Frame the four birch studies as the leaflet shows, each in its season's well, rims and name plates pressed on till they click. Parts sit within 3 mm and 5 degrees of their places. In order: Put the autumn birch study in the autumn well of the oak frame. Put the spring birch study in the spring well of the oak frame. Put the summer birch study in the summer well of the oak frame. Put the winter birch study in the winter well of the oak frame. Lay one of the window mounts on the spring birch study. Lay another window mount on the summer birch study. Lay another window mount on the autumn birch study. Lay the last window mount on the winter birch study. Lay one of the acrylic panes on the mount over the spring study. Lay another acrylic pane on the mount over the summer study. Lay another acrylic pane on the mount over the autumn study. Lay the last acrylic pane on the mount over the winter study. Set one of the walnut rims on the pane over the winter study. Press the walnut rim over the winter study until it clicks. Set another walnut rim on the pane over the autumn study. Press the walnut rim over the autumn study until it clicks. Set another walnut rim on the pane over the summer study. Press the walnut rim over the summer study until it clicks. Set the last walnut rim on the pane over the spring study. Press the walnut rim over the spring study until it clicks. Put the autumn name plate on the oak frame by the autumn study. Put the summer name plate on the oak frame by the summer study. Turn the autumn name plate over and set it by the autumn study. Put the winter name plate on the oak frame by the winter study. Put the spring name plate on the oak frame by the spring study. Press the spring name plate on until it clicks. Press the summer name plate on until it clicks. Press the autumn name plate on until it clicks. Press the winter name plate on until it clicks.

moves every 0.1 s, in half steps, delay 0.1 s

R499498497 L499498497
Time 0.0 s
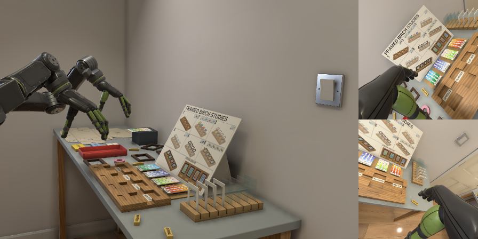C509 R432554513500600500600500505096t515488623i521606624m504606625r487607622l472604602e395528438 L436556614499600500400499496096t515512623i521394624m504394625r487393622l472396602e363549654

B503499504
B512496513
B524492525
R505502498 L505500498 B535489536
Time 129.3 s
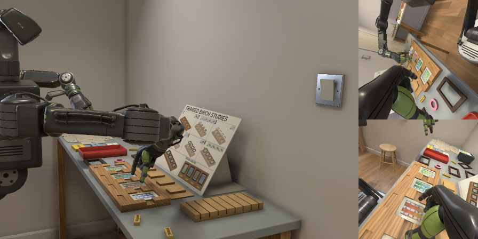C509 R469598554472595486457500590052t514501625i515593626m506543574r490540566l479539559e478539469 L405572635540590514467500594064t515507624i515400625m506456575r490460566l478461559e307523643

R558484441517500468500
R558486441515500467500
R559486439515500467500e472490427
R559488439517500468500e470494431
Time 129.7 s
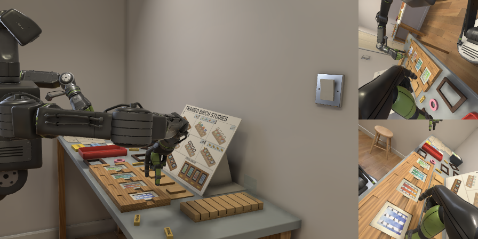C509 R482595542495600498457500590053t514501625i515593626m506543574r490540566l479539560e473538453 L405572634540591514467500594064t515507624i515400625m506456575r490460566l478461559e307524643

R558488441517498468500
R560488442515498467500
R559492444515500467500
R559490448515500467500
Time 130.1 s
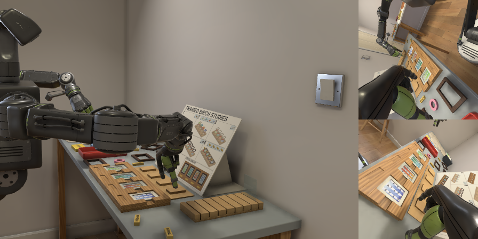C509 R496593530519598510456500590053t514501625i515593626m506543574r490540566l479539560e466538439 L405572634540591514467500594064t515507624i515400625m506456575r490460566l478461559e307524643

R560492455515500467500
R566496467517500468500
R569500479517500468500
R571502494515500467500e500510500
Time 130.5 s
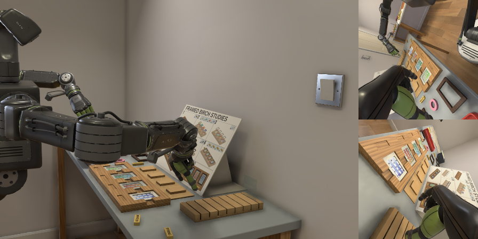C509 R511591521543588521456499590053t514501625i515593626m506543574r490540566l479539560e460540430 L405572634540591514467500594064t515507624i515400625m506456575r490460566l478461559e307524643

R574504506515500467500e508510511
R576506516518498466500
R577508520517498468500
R580510522515500467500
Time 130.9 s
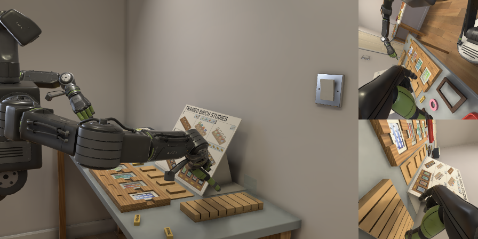C509 R528591522562571532456499590053t514501625i515593626m506543574r490540566l479539560e461544432 L405572634540591514467500594064t515507624i515400625m506456575r490460566l478461559e307524643

R580514522514500469500
R572516520511500476500
R560514519508500484500
R544512514505500489500
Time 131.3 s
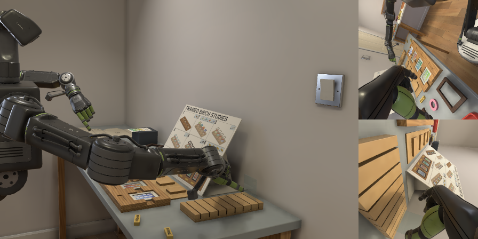C509 R547594526575553538456499590053t514501625i515593626m506543574r490540566l479539560e466554440 L405572634540591514466500594064t515507624i515400625m506456575r490460566l478461559e307524643

R531510510
R515504505
hold
hold
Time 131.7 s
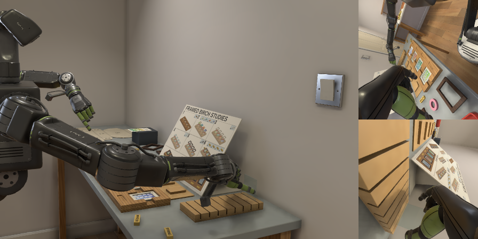C509 R554596529578549539456499590053t514501625i515593626m506543574r490540566l479539560e468559447 L405572634540591514466500594064t515507624i515400625m506456575r490460566l478461559e307524643

hold
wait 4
R505502503
R512508503
R517512506501498498500
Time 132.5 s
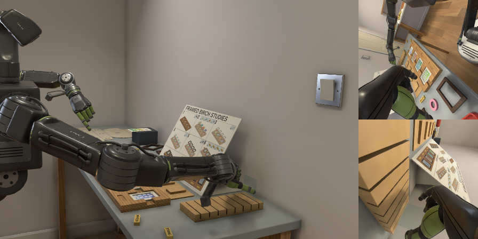C509 R555596529578549539456499590053t514501625i515593626m506543574r490540566l479539560e468559448 L405572634540591514467500594064t515507624i515400625m506456575r490460566l478461559e307524643

R520510509
R518510508500500500500
R515508507
hold
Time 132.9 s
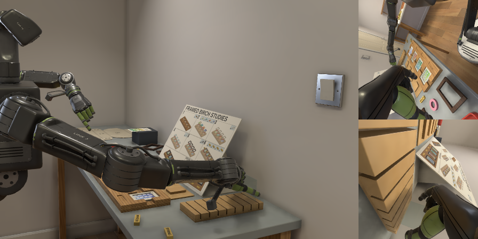C509 R559599531578549540455499589053t514501625i515593626m506543574r490540566l479539560e470562454 L405572634540591514467500594064t515507624i515400625m506456575r490460566l478461559e307524643

hold
hold
Rt500510500i500490500
hold
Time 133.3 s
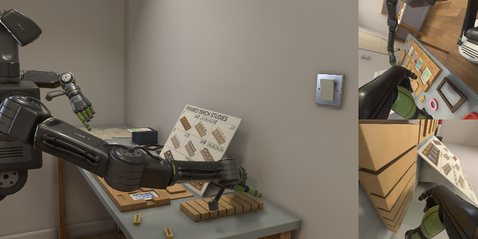C509 R560599531578549540455499589052t514501625i515593626m506543574r490540566l479539560e471562456 L405572634540591514467500594064t515507624i515400625m506456575r490460566l478461559e307524643

Rt500509500i500491500
Rt501501500i501499500m500500499r500500499l500500499
Rm500500497r500500497l500501498
Rt500503500i500497500l500500497
Rm500500497r500500497l501500498
Rm500500497r500501498l500501498
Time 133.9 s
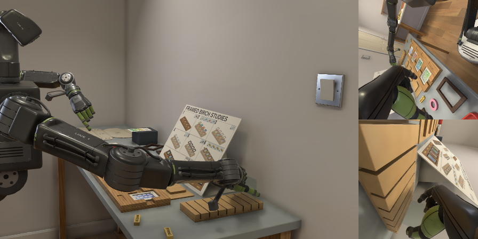C509 R560599531578549540455499589041t515508625i515585626m506543571r490540563l479539557e471562456 L405572634540591514467500594064t515507624i515400625m506456575r490460566l478461559e307524643

Rr500501498
Rl500501499
hold
R500490500
R500476500
R493464497498500504500
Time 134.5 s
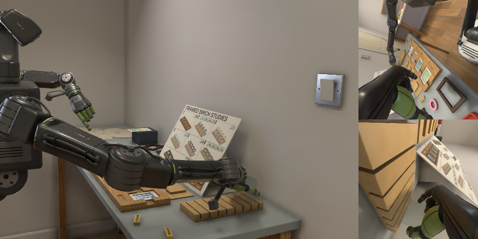C509 R560598532578549540455499589041t515508625i515585626m506543569r490541561l478540555e471562456 L405572634540591514467500594064t515507624i515400625m506456575r490460566l478461559e307524643

R480456491496500509500
R465462486492500516500
R449478483488500525500
R439490480484500530500
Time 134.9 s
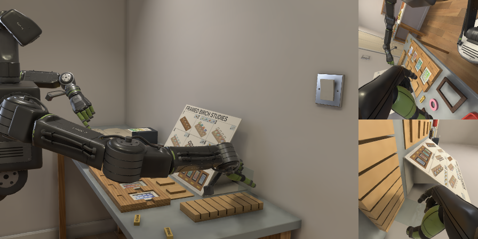C509 R554591530573557537455499589041t515508625i515585626m506543569r490541561l478540555e471556451 L405572634540591514467500594064t515507624i515400625m506456575r490460566l478461559e307524643

R435492479483502532500
R433492478485502533500e491460472
R435492479485500533500e492464479
R434492480484500534500e492470483
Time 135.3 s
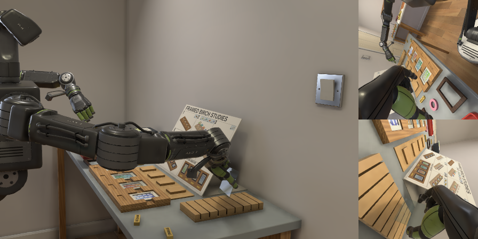C509 R539591525557577529456499590041t515508625i515585626m506543569r490541561l478540555e469547443 L405572634540591514467500594064t515507624i515400625m506456575r490460566l478461559e307524643

R434492480482500534500
R436492481482500534500
R435494483483502532500
R435496488485502533500
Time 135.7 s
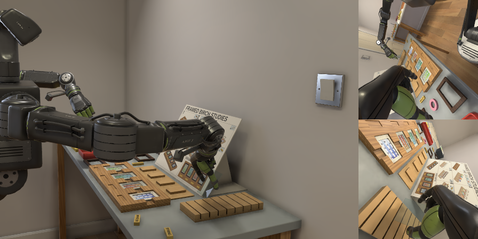C509 R524590520536592518457500590041t515508625i515585626m506543569r490541561l478540555e467542440 L405572634540591514467500594064t515507624i515400625m506456575r490460566l478461559e307524643

R437496493484500534500
R438498500484500534500e508486512 Le498500499
R439502509483500532500
R439504518483500532500
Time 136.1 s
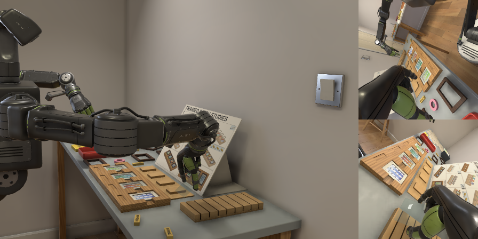C509 R509590519512599506457500590041t515508625i515585626m506543569r490541561l478540555e467539441 L405572634540591514466500594064t515507624i515400625m506456575r490460566l478461559e307524643

R439508527482500534500
R439512531482500534500
R443516533485500533500
R444520531485502533500
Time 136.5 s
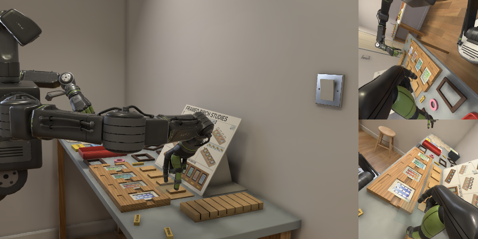C509 R495593525487599492457501590041t515508625i515585626m506543569r490541561l478540555e471539447 L405572634540591514466500594064t515507624i515400625m506456575r490460566l478461559e307524643

R447524528484502530500e517508543
R450526527486500526500
R454528523490500522500
R461528517493500515500
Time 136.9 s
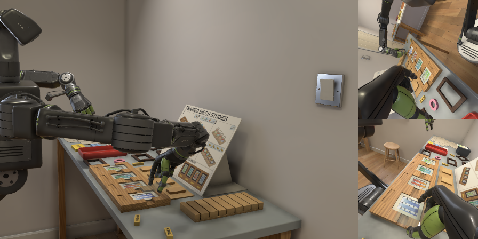C509 R483598531466592482457502590041t515508625i515585626m506543569r490541561l478540555e474541456 L405572634540591514467500594064t515507624i515400625m506456575r490460566l478461559e307523643

R471522511
R480516506
hold
hold
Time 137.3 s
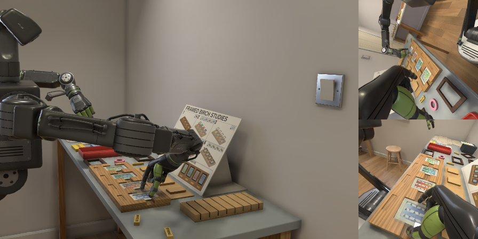C509 R477603533462590480457502590041t515508625i515585626m506543569r490541561l478540555e475544458 L405572634540591514467500594064t515507624i515400625m506456575r490460566l478461559e307523643

hold
hold
R496502500503502499500
R492504503
R492506503
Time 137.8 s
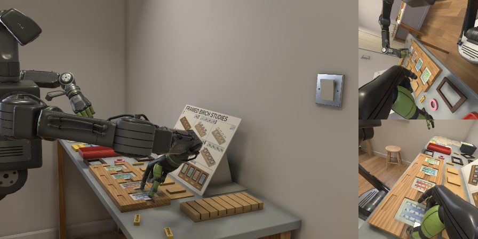C509 R477603534462591481457501590041t515508625i515585626m506543569r490541561l478540555e475545458 L405572634540591514467500594064t515507624i515400625m506456575r490460566l478461559e307523643

R492506503
R493504501
R496502500
R499504497
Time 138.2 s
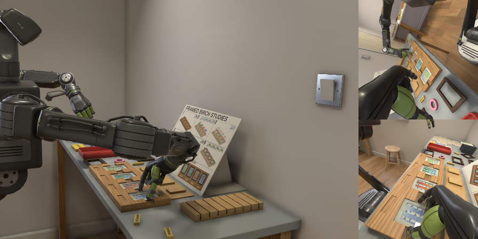C509 R476605535462591481458501591041t515508625i515585626m506543569r490541561l478540555e475546458 L405572634540591514467500594064t515507624i515400625m506456575r490460566l478461559e307523643

R499508497504500502500
hold
hold
Rt500501500i500499500
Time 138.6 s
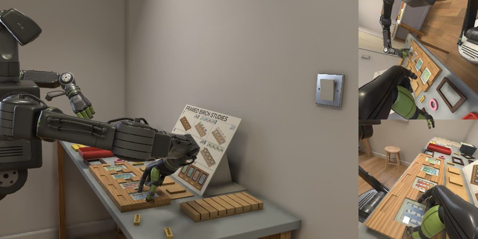C509 R475606534461591482458500591041t514508625i515585626m506543569r490541561l478540555e475547458 L405572634540591514467500594064t515507624i515400625m506456575r490460566l478461559e307523643

Rt500499500i500501500
Rt500497500i500503500
hold
Ri500503500
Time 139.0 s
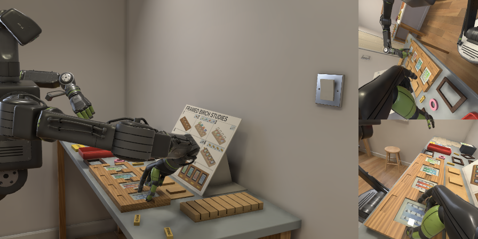C509 R475606535461591482458500591043t514507625i515586626m506543569r490541561l478540555e475547458 L405572634540591514467500594064t515507624i515400625m506456575r490460566l478461559e307523643

Rt500499500m500500503r500500502l500500502
Rt500498500i500502500m500500504l500499503
Rm500500504r500500502
Rm500500503r500500502l501499502
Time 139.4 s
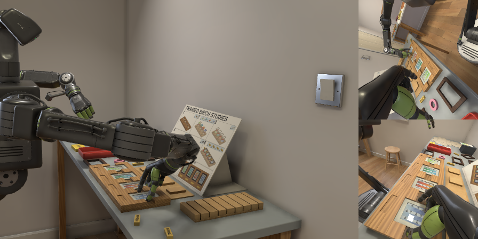C509 R475606535461591482458500591046t514505625i515589626m506543572r490541563l478540558e475547458 L405572634540591514467500594064t515507624i515400625m506456575r490460566l478461559e307523643

Rr500500502
R501496498t501500500r500500502
R501484498l500500501 L501502498497494501500
R499468497e503480499 L501506498492488503500
R498450490502500496500 L501508498492484503500
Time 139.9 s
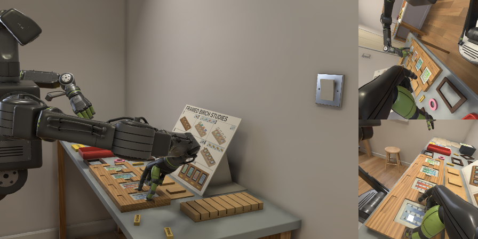C509 R476604535461591482458499591047t515504625i515590626m506543574r490541565l479539559e475546457 L405573634539591514464501593064t515507624i515400625m506456575r490460566l478461559e307523643

R497438479504500491500 L503508499492480503500
R495442458510498483500 L503510499488476503500
R492456437514496474500 L504514497485472504500
R493460426517496468500 L504514497484470506500
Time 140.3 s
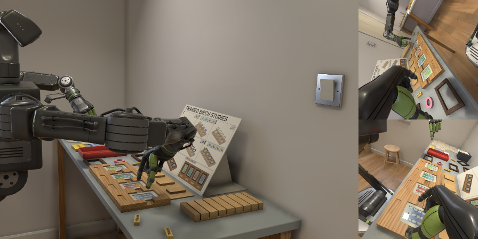C509 R475593528471595487457499590047t515504625i515590626m506543574r490541566l479539560e472540450 L405575635534593512449508586064t515507624i515400625m506456575r490460566l478461559e306523642

R491462425517498468500 L503516499484468506500
R491464425517498468500e433486412 L504518500484466506500
R492464428518496466500 L504516500484468506500
R492464428518496466500 L504518502482468505500
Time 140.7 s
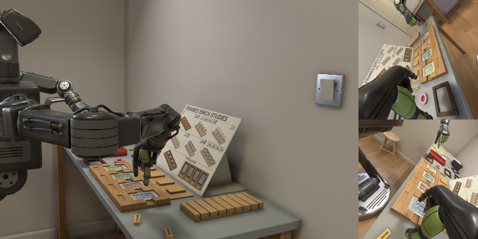C509 R474585512497600499455499589047t515504625i515590626m506543574r490541566l479539560e459537429 L406579634526596508429514569064t515507624i515400625m506456575r490460566l478461559e306520641

R492466428517496468500 L505518503482468505500
R494466429516496470500 L505518503484466506500
R494468431515496472500 L504518502484468506500
R495472440514498474500 L506518501484468506500
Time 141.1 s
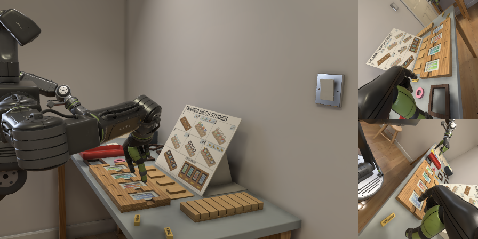C509 R473577497522597513452499588047t515504625i515590626m506543574r490541566l479539560e439538412 L407584634521598501413518546064t515507624i515400625m506456575r490460566l478461559e307517641

R496478452512498479500 L505518503484468506500
R497482463509498485500 L505518503484468506500
R499486473506498487500 L505518503482466505500
R500494485 L505520503482466505500
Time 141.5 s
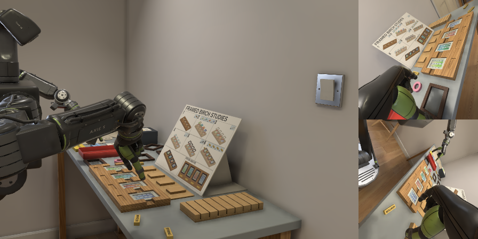C509 R472572487536591521450499587047t515504625i515590626m506543574r490541566l479539560e422540405 L408588634517598493404518521064t515507624i515400625m506456575r490460566l478461559e309513641

R502498496 L505520503484468506500
L507518503484468506500
L508518502482468505500
L506520501482468505500
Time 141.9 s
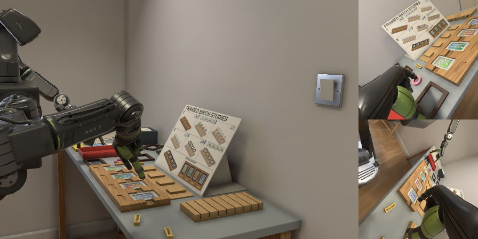C509 R473572486538590522450500587047t515504625i515590626m506543574r490541566l479539560e419541404 L409592635515598484401514494064t515507624i515400625m506456575r490460566l478461559e317504642

L505520503483468508500
L505522503483468508500
L505524503484470506500e554482507
L507524503487472505500e546494510
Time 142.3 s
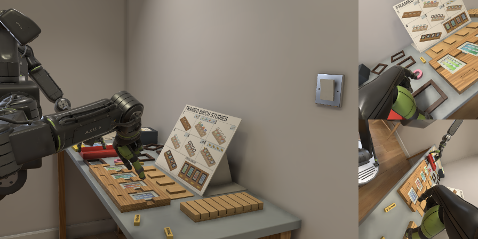C509 R473572486538590522450500587047t515504625i515590626m506543574r490541566l479539560e419541404 L410597634515596475405506469064t515507624i515400625m506456575r490460566l478461559e331495643

L510522502489476504500e545498512
L513522501492484503500e542504513
L514522502495490502500e536508512
Le521508507
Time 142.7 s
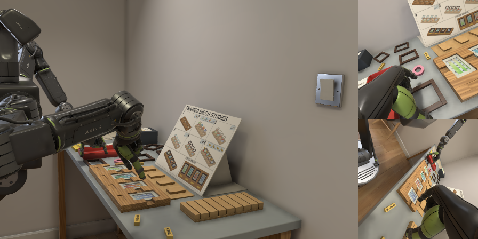C509 R473572486537590522450500587047t515504625i515590626m506543574r490541566l479539560e419541404 L412602635516594470411501454064t515507624i515400625m506456575r490460566l478461559e340495645

L502502501498498499500
hold
L500500500
hold
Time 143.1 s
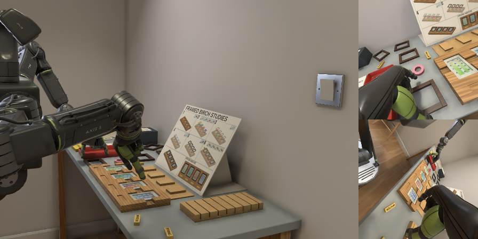C509 R473572486537590522450500587047t515504625i515590626m506543574r490541566l479539560e419541404 L413603635517594469412500453064t515507624i515400625m506456575r490460566l478461559e342496647

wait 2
R502500501
L501500503
hold
R501500503
hold
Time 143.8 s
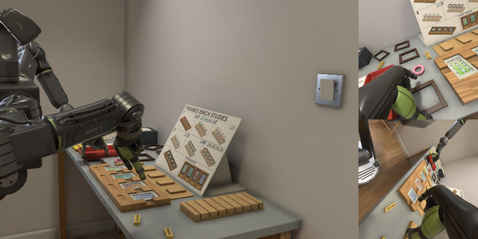C509 R473572486537590522450500587047t515504625i515590626m506543574r490541566l479539560e419541404 L413604635517594469412500453064t515507624i515400625m506456575r490460566l478461559e343496647

hold
L498514499500498500500
L496528500
L497534501
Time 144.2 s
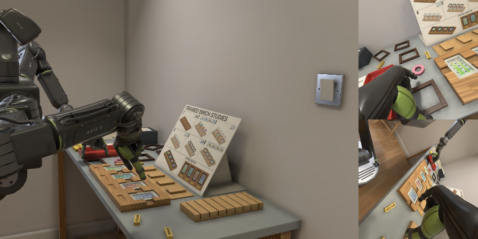C509 R473572486537590522450500587047t515504625i515590626m506543574r490541566l479539560e420541404 L413605635517594470412500452064t515507624i515400625m506456575r490460566l478461559e343497647

L500530500
L500518500
hold
hold
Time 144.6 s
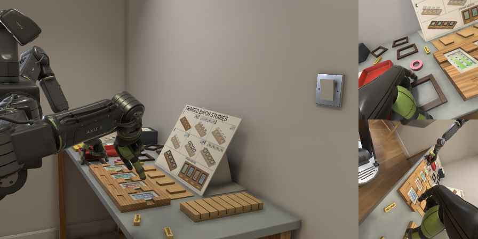C509 R473572487537590522450500587047t515504625i515590626m506543574r490541566l479539560e420541404 L412611635517594470412500452064t515507624i515400625m506456575r490460566l478461559e345502651

Lt500493500i500506500
Li500510500
Lt500494501i500504500
Lt500495500i500504499
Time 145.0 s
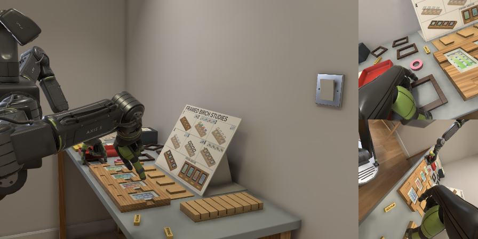C509 R473572486537590522450500587047t515504625i515590626m506543574r490541566l479539560e420541404 L412611635517594470412500452054t515501624i515408626m506456575r490460566l478461559e345502651

Lt500494501i500503501m500500499r500500499
Lt500490501i500508501m500500497r500500497l501500498
Lt500487500i501512501
Lm500500497r500500497l501499497
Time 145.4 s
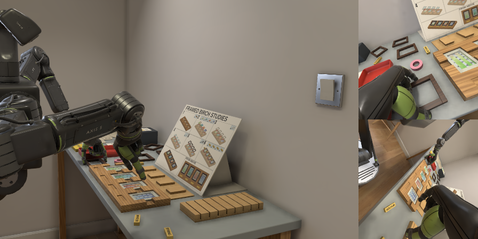C509 R473572486537590522450500587047t515504625i515590626m506543574r490541566l479539560e420541404 L412611635517594470412500452051t515498625i515407626m506456573r490460565l479461558e345502651

Lt500489500m500500497r500500497
Lm500500497r500500497l501500498
Li500511501m500500497r500500497l500500498
L500496500
L500484500m500500497r500500497l500500498
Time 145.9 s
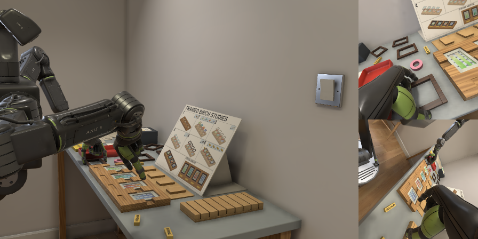C509 R473572486537590522450500587047t515504625i515590626m506543574r490541566l479539560e420541404 L412611635517594470412500452051t515498624i516408626m506456569r490460561l479460555e345502651

L500470500
L502464501498508499500t501489501m500500497r500499498l500499498
L504464502500520500500
L505474504500528500500m500499498r500499498l500499498
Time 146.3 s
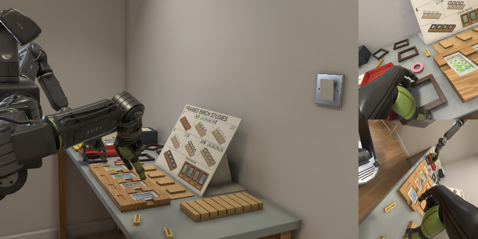C509 R473572486537590522450500587047t515504625i515590626m506543574r490541566l479539560e420541404 L412606635516594469411500454051t515498624i515408626m506456565r490460558l479460553e342498648

R500498500 L505484504500532500500
L505488503500536500500
L508486502500538500500m500500499r499498499l500499500
L508486502500538500500
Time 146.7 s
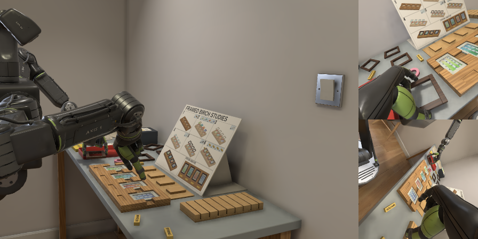C509 R473572486537590522450500587047t515504625i515590626m506543574r490541566l479539560e419541404 L413601635509594466403501477052t515498625i515408626m506455563r490459556l478459551e330506649

L508486502502538501500e479556512
L506488501502538501500e494550513
L507488499500538500500e502552514
L508486497500538500500e504562515
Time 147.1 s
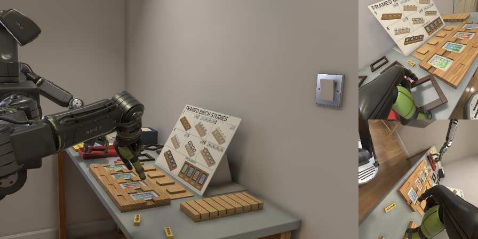C509 R473572486537590522450500587047t515504625i515590626m506543574r490541566l479539560e419541404 L414598635499594466400501506052t516498625i515408626m506455563r490457556l478458551e324519652

L508488497499538502500e506588516
L507488499499536502500e502640510
L505490498500534500500e517656501
L512488488500536500500e545630499
